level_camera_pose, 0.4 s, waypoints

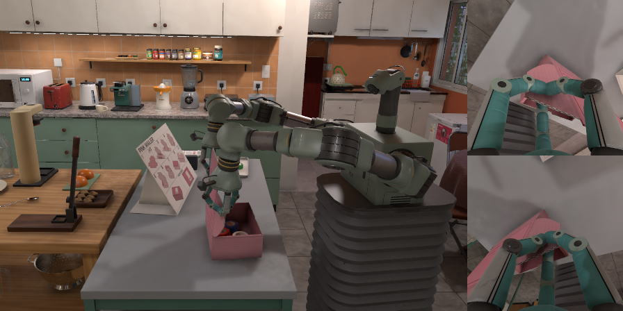R -73 498 1327, -10 98 -15, 84 16 52, 0, tips 0 -4 145, 8 2 146, -5 8 145. L -29 511 1026, -14 98 12, -96 -16 25, 1, tips 0 7 131, 7 -1 131, -7 -9 132. Base. Camera 693, 1 31 95, 100 -2 0
R482624582490598485584516552000t500500500i500500500m500500500 L493628507486598512404484525001t500500500i500500500m500500500 B500500500

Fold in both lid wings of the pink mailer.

R490626576477597493597522486035t500524481i468483471m528477472 L499629515475597501412478458010t500486488i478510480m519518479
